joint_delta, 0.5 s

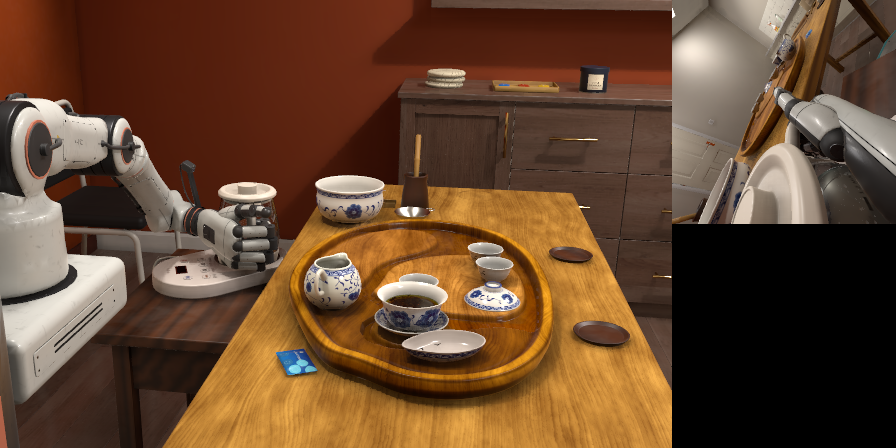R joints -4 95 33 155 -128 95, 717 -234 14, 33 -94 -1, -93 -33 -18, 0, tips 92 136 113, 31 62 95, 6 65 96, -18 71 102, -41 64 99. Torso joints 463. Camera -831 -568 517, 94 14 -30, 15 -99 1

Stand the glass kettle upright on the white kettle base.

R501491520499510495500t500500500i501532543m501533549r500520536l498518519
